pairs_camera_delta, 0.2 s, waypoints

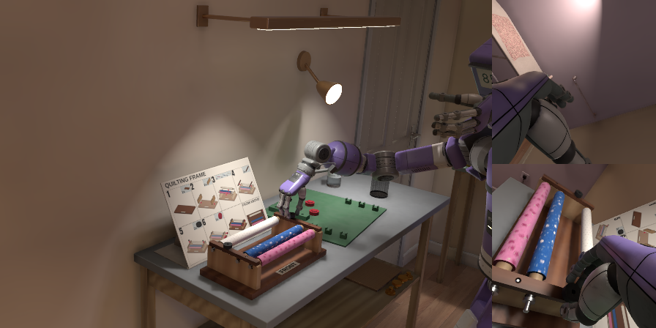R 153 163 1768, -4 95 32, -82 15 -55, 27, tips 15 26 124, 24 68 125, 6 67 125, -10 40 62. L 413 -122 1155, -98 -10 17, 20 -54 82, 96, tips 15 12 123, 21 -106 124, 4 -106 125, -13 -107 122. Base. Camera 805, 4 -95 -30

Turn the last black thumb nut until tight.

R: position x=-1 y=-1 z=-2 rotation rx=+0.0 ry=-23.0 rz=-6.9 grip=-1 thumb thumb_x=+0 thumb_y=+1 thumb_z=+0 index index_x=+0 index_y=+1 index_z=+0 middle middle_x=+0 middle_y=+0 middle_z=+1 ring ring_x=+0 ring_y=+0 ring_z=+4 | L: position x=+0 y=+0 z=+0 | base forward=+0 left=+0 turn_left=+0.0
